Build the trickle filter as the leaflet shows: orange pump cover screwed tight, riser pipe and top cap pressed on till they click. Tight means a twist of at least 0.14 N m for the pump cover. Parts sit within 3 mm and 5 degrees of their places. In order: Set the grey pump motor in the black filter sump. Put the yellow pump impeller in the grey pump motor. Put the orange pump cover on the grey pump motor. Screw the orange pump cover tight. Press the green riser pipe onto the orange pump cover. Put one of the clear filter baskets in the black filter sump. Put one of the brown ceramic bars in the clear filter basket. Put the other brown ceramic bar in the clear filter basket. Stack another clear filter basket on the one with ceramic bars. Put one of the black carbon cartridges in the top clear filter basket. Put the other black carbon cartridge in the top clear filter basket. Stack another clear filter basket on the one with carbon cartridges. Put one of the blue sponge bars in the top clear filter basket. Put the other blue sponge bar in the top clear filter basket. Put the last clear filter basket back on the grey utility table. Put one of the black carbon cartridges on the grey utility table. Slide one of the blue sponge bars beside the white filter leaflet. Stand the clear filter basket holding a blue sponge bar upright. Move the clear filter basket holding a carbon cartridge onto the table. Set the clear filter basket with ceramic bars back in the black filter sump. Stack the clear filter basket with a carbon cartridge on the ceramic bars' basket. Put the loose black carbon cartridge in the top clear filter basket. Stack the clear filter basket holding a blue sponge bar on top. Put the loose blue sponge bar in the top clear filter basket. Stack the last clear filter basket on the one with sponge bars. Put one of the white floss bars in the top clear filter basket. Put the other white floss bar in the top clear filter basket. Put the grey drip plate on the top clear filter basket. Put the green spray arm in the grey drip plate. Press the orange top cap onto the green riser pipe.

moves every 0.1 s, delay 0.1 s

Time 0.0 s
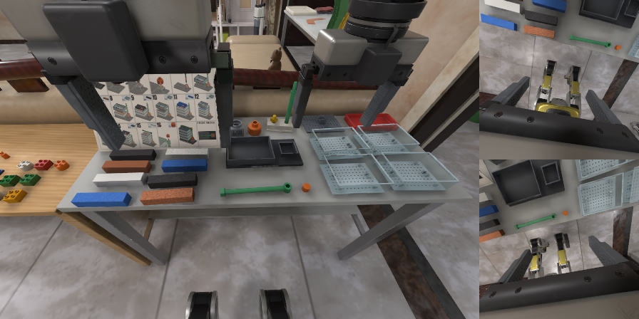C548 R541544312500600500600500503110e606510288 L483532286500600500600500503110e417505294

hold
R500498500 L500498500
R500492500e500492500 L500492500e500492500
R500484500e500484500 L500484500e500484500
R500478500e500479500 L500478500e500479500
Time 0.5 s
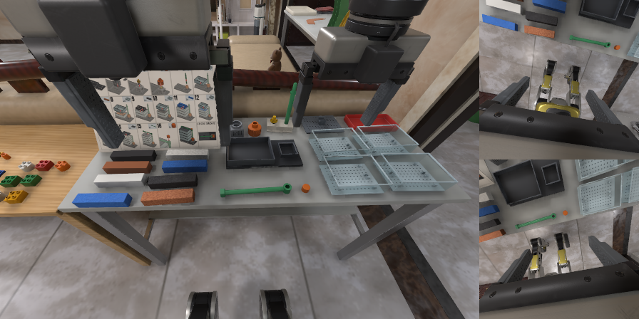C548 R541544312500600500600500503110e606511287 L483531286500600500600500503110e417506294

R500475500e499478500 L500475500e501477500
R500475500e499477500 L500476500e501477500
R500477500e500478500 L500477500e500478500
R500480500e500479500 L500479500e500479500
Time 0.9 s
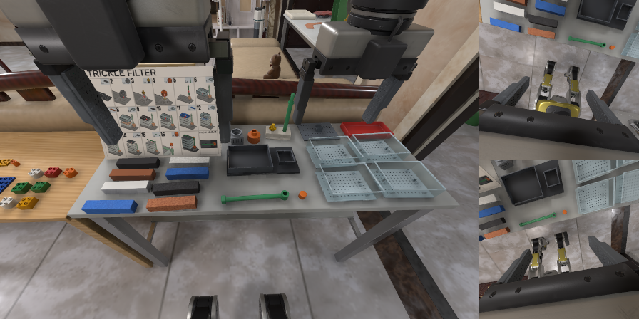C548 R541543312500600500600500503110e605511288 L483530286500600500600500503110e417505294

R500480500e500480500 L500480500e500479500
R500480500e500479500 L500480500e500480500
R500480500e500480500 L500480500e500480500
R500481500e500480500 L500481500e500480500
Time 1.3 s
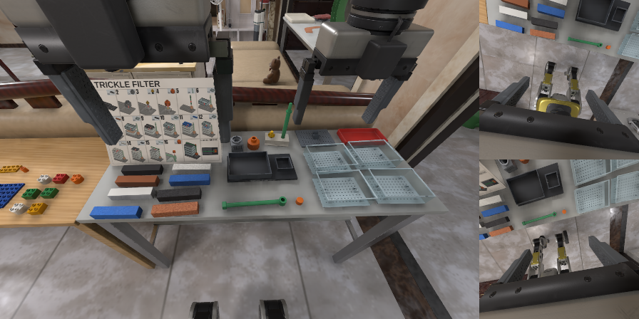C548 R541543312500600500600500503110e605511288 L483530286500600500600500503110e417505294

R500484500e501481500 L500484500e499482500
R500491500e501487500 L500491500e499487501
R500497500
hold
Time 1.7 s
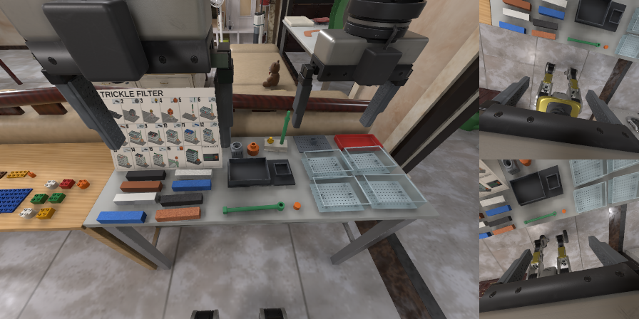C548 R541545312500600500600500503110e606511288 L483532286500600500600500503110e417505294

hold
hold
hold
L500499500 B504500498
B515500491
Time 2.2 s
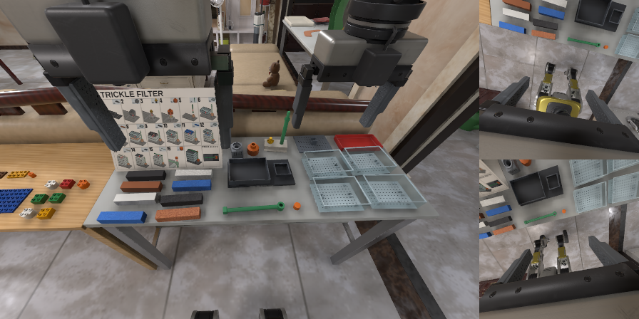C548 R541545312500600500600500503110e606511288 L483532286500600500600500503110e417505294

B531500482
B545499474
B553498470
R501501501 B554498469
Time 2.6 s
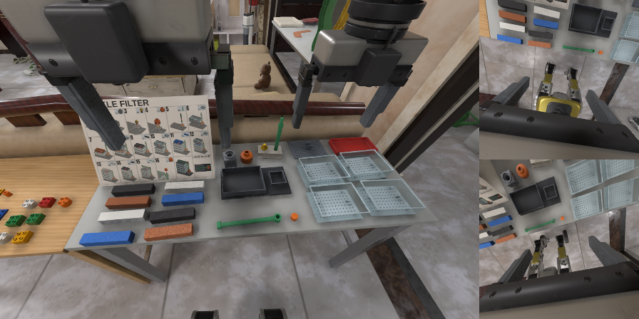C548 R541545312500600500600500503110e605511286 L483532286500600501600500503110e416505290

B549499472
B539499478
B524500486
hold
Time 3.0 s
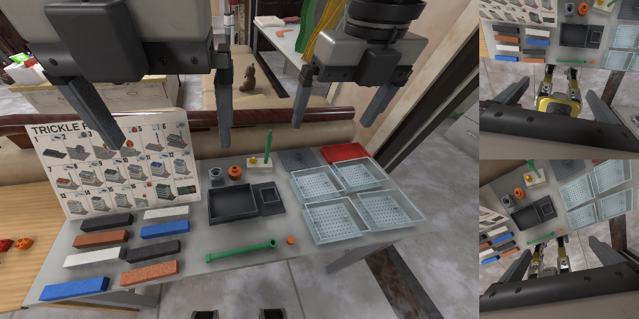C548 R541545312500600500600500503110e606511286 L483532286500600500600500503110e417505291

hold
hold
hold
hold
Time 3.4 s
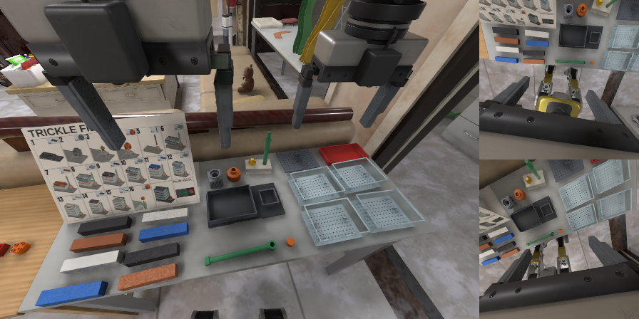C548 R541545312500600500600500503110e606511288 L483532286500600500600500503110e417505294

hold
hold
R500502499501502500460 L498503502500498500460
R499504499502504500460e502495496 L495508506500495500500e490498495
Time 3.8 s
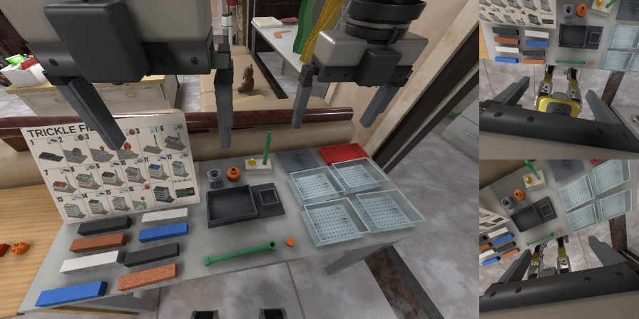C548 R541545312500600500600500503110e606511288 L483532286500600500600500503110e417505294

R498507498504508500460e503492494 L491515511501490500500e482494489
R497509497505512500460e503494495 L486520515502486500500e477493484
R497512496506515499461 L483525518502483500500e476495483
R497513496507516499500 L482527520502482500500e479501486
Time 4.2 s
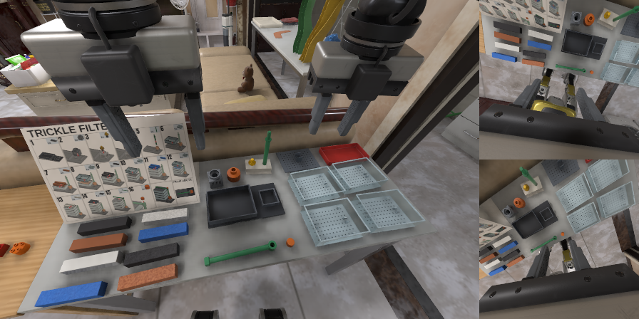C548 R540548311501600506599500488030e607509286 L478539291500600502598500520070e410503290

R497514495508517499500 L482528520502481501500e482508491
R497514495507517498500 L483528520502481501500e486514495
R497514495507517497500 L485529521502481501500e490514497
R498513495507517497500 L487530521501481501500
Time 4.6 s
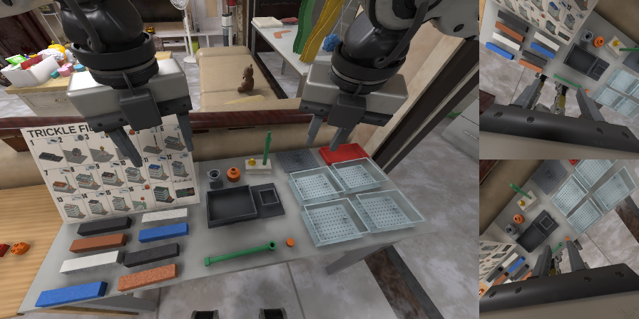C548 R539554309506598516593500464030e606508286 L471552300498600504588500547070e402506286

R499513495507517497500 L489529522501481501500
R498513495506517496500 L492529522502481501500
R498514495506517496500 L495531523502481501500
R498514494506516496500 L498531523502481501500
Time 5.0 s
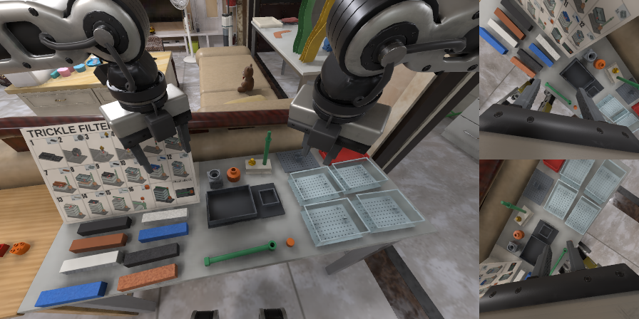C548 R538560307517596523581500441030e602507290 L467565309495600505571500570070e400513286

R499512494505515495500 L499531523502482501500
R499511495504514495500 L499531523502482501500
R499508497503510497500e487495506 L498531522501481502500
R500505498501506499500e492492501 L500531522501481502500
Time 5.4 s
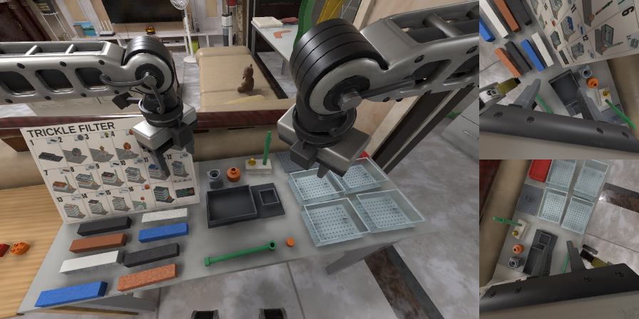C548 R538565305529592525566500425030e594506295 L466579320492600505549500587070e403519289

R500502498500503499500 L503530522501481502500
L506530522501481501500
R500500500 L508529522501482501500
L511529522501482502500
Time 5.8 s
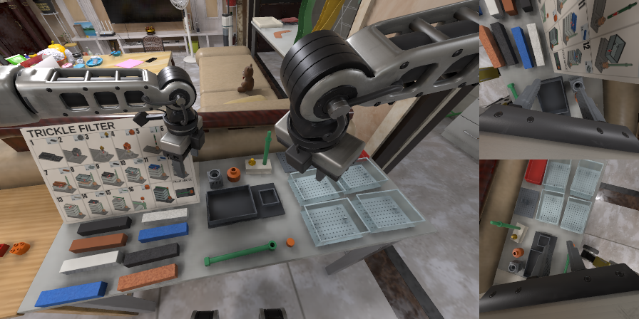C548 R538566304531592525563500423030e592504295 L467592329488599502522500598070e410525294

L513528521501481502500
L515528520501481502500
L516528520500481501500
L516528520500482501500
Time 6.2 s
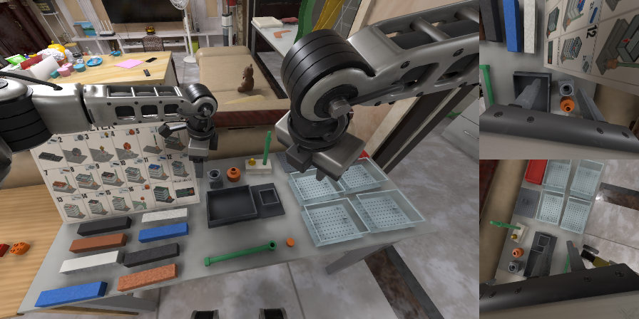C548 R538566304531592525563500423030e592504295 L473604338485599499494500600070e421532299

L515528519500484501500
L513528516501486501500
L508523509501491501500
L503517503
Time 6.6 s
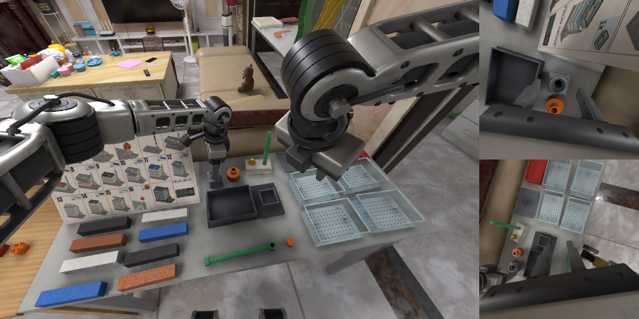C548 R538566304531592525563500423030e592504295 L479616346484599495471500596070e435540302

L500509501
hold
hold
hold
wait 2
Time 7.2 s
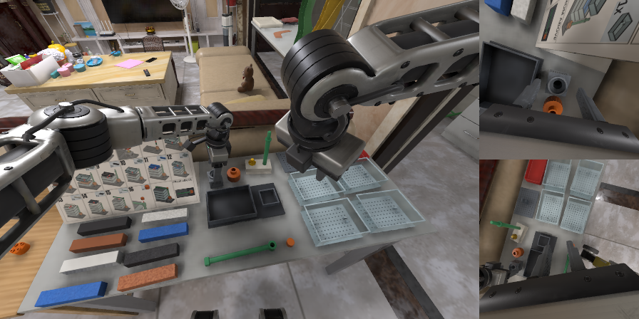C548 R538566304531592525563500423030e592504295 L479620346484599495470500595070e438543302

hold
L501505499
L501511498500501500500
L501519498
L500522500
L500519500
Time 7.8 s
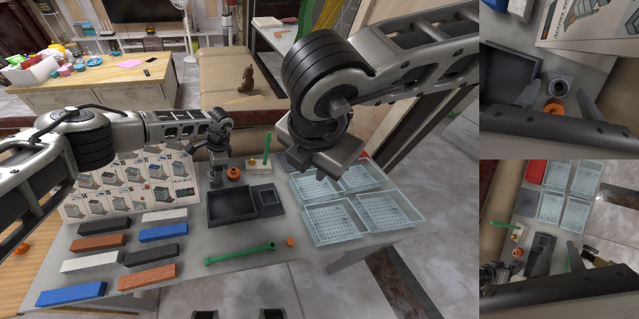C548 R538566304531592525563500423030e592504295 L479624346483599495471500596070e439546302

L500512500
L500505500
hold
hold
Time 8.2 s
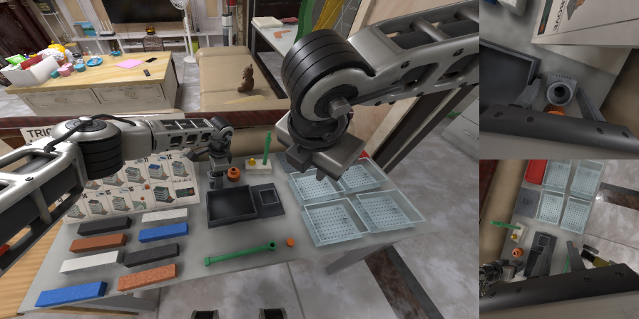C548 R538566304531592525563500423030e592504295 L479630346484599495471500596070e441549301

L500500500500500500460
L500500500500500500460
L500500500500500500460
L500500500500500500490
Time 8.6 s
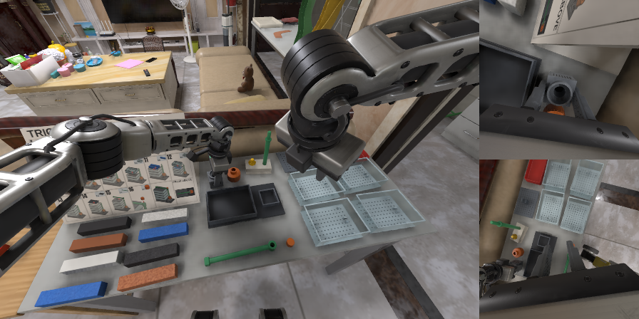C548 R538566304531592525563500423030e592504295 L479630346484599495471500596048e441549301

L500500500500500500490
L500500500500500500490
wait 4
L500494500
L501487500499499500500
L505477499500494500500
L510472496500490500500
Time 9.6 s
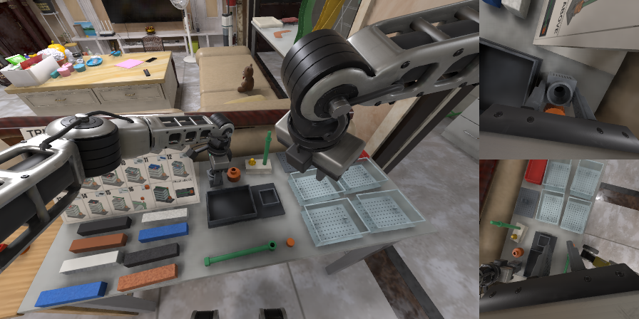C548 R538566304531592525564500423030e592504295 L480626345484598494469500595048e440547301

L513475494500486500500
L516480493500483500500
L518483493500481500500
L518484493500481500500
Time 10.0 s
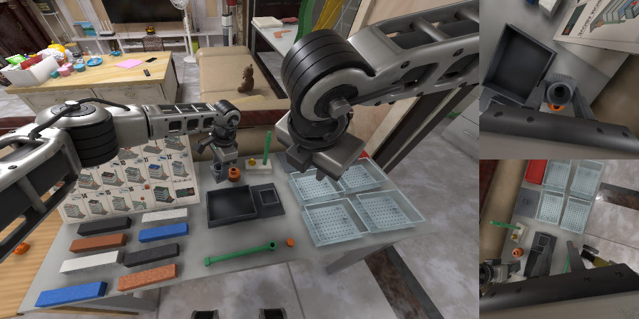C548 R538566304531592525563500423030e592504295 L486616343485599491449500586048e441543302

L517486492499482500500
L519488492499482500500
L520490492500481500500
L521493492500482500500
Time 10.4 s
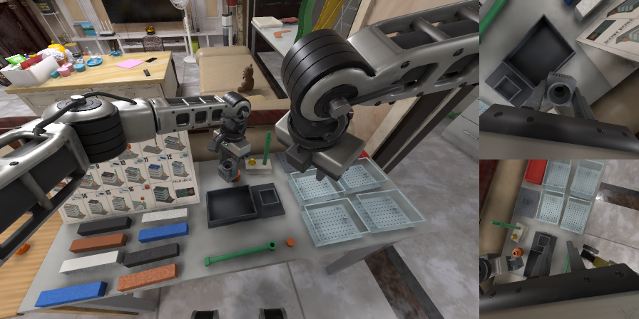C548 R538566304531592525563500423030e592504295 L494611340488598487427500568048e445541303

L522495492500482500500
L522498491500482500500
L523500491500482500500
L523500491500481500500
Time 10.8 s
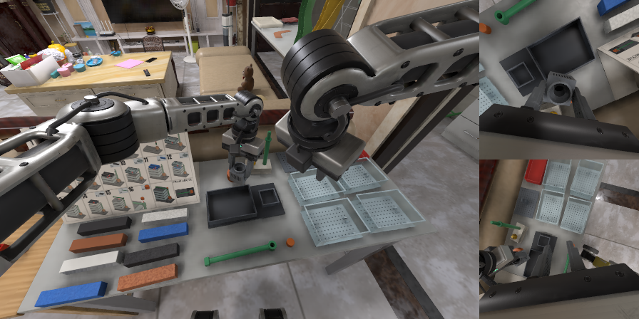C548 R538566304531592525563500423030e592504295 L503609336492598484411500546048e449541303

L523501491500481500500
L523503491500482500500
L522505492500482500500
L522506492500482500500
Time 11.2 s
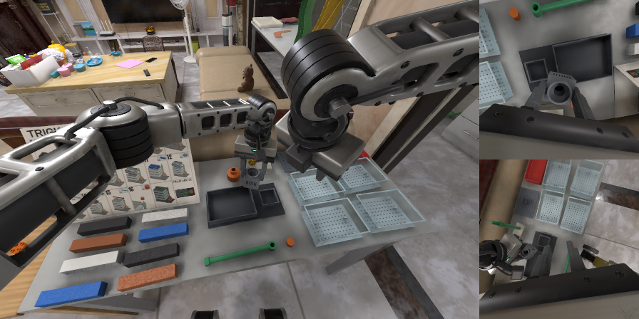C548 R538566304531592525563500423030e592504295 L513610332497598483402500519048e456543302

L522507492500482500500
L521508492501482500500
L519510493501483500500
L517513494500485500500
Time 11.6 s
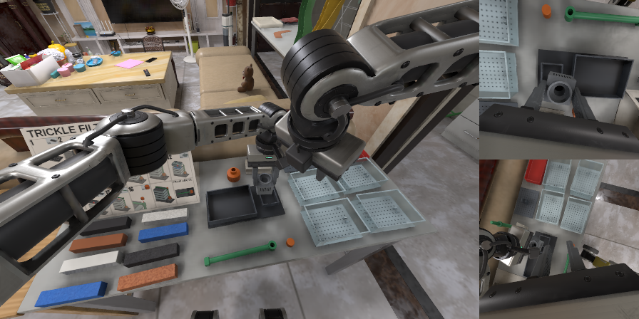C548 R538566304531592525564500423030e592504295 L522614329501599483400500492048e461545301

L510514496500491500500
L504513498
L500508500
L500502500500500500500
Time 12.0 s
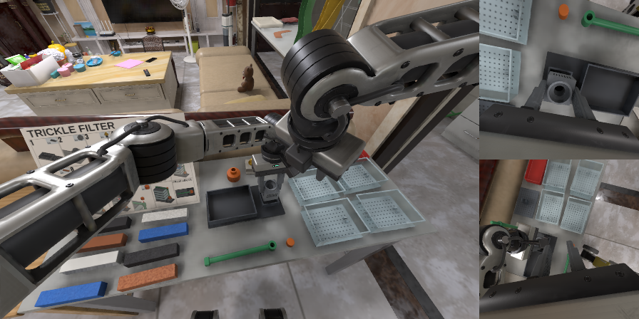C548 R538566304531592525564500423030e592504295 L526620327503599483402500481048e465548299

hold
hold
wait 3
L501502498499501500500
L502504496
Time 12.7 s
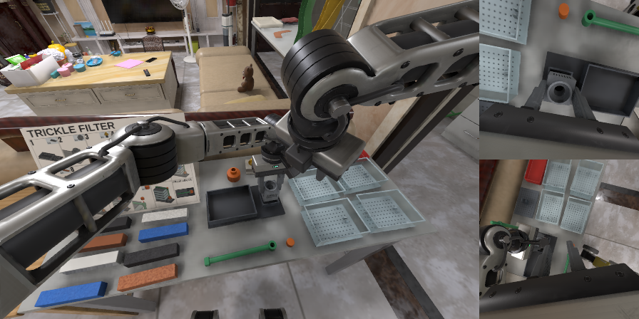C548 R538566304531592525564500423030e592504295 L526620327503599483402500481048e465549299

L501506496
L500507499
L500508500
L500510500500500500500
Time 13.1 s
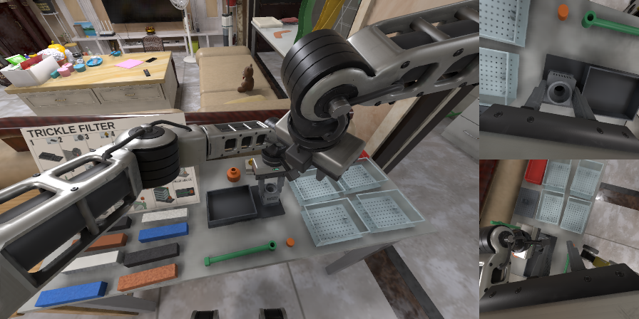C548 R538566304531592525563500423030e592504295 L527622326503598482402500482048e466550298

L500513500
L500513499
hold
hold
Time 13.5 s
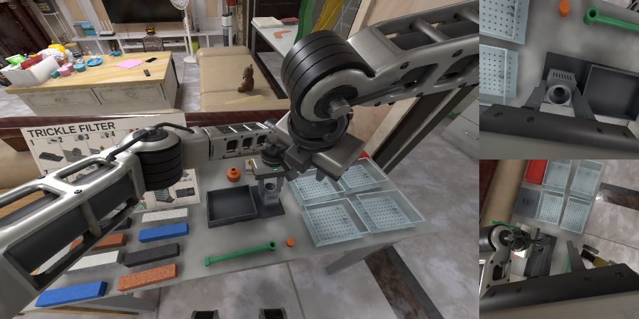C548 R538566304531592525563500423030e592504295 L527624328504598482402500481048e468551297

hold
L501508495
L501507495
L501504495
L501500495
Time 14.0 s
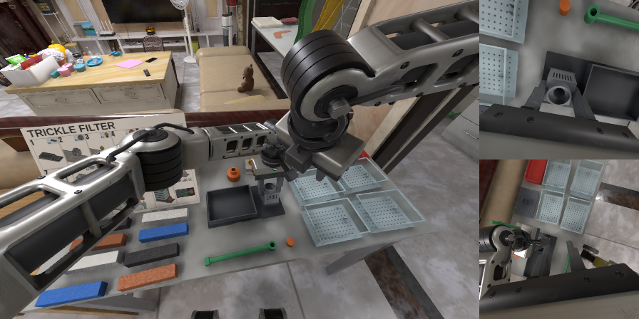C548 R538566304531592525564500423030e592504295 L527624328504598483402500481048e468551297

L500493496
L500487498
L500486500
L500489500
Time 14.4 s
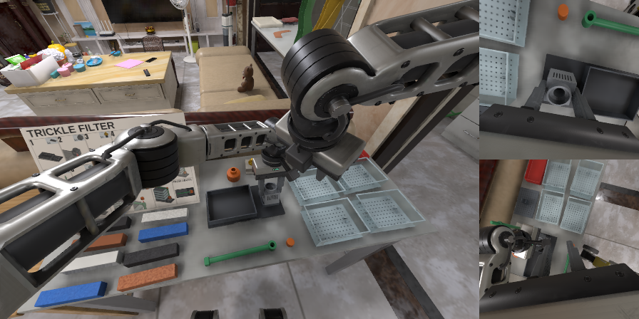C548 R538566304531592525564500423030e592504295 L526621326503598482402500482048e466549298

hold
hold
L500499500
hold
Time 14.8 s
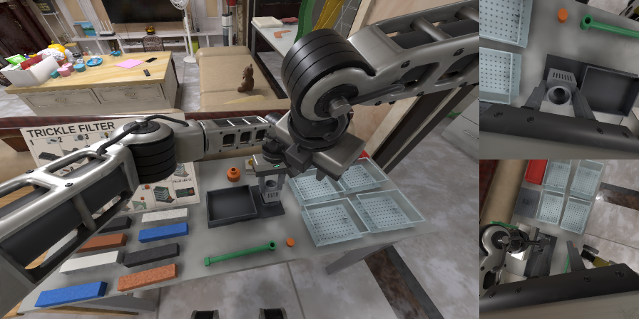C548 R538566304531592525563500423030e592504295 L527618326503598482402500482048e465548299

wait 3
R500500495 L500499500502500500500
R500500488 L500498500504500501500
R501500479 L500495500509500502500
R501500473 L500493500512500502500
